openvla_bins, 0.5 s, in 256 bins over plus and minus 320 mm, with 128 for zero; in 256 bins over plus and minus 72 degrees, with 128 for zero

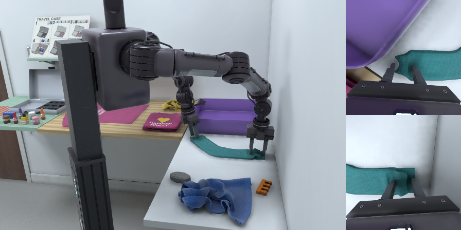R 369 163 1385, -3 94 34, 98 9 -17, 43. L 109 99 1592, 25 91 33, 37 23 -90, 44. Base. Camera 645, -4 -94 -33

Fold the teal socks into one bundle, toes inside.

127 131 129 128 128 128 68 128 131 129 128 128 128 68 128 128 128
